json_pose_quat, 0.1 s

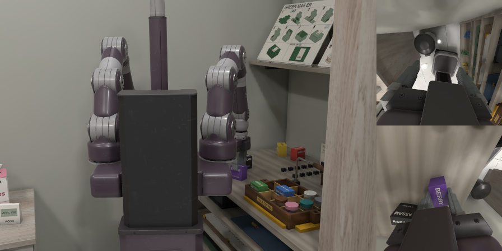R 357 -305 56, -1 1 -100, -70 72 1, 39. L 431 163 132, 0 0 -100, 0 -100 0, 94. Base. Camera -1270 -67 605, 97 -2 -22, -2 -100 -1
{"right": {"position": [0.357, -0.305, 0.056], "rotation": [0.002, 0.377, -0.926, -0.005], "gripper": 0.039}, "left": {"position": [0.431, 0.163, 0.132], "rotation": [0.000, -1.000, 0.000, 0.001], "gripper": 0.094}, "base": [0.000, 0.000, 0.000]}

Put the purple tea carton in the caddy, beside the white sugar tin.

{"right": {"position": [0.357, -0.304, 0.060], "rotation": [0.002, 0.377, -0.926, -0.004], "gripper": 0.037}}
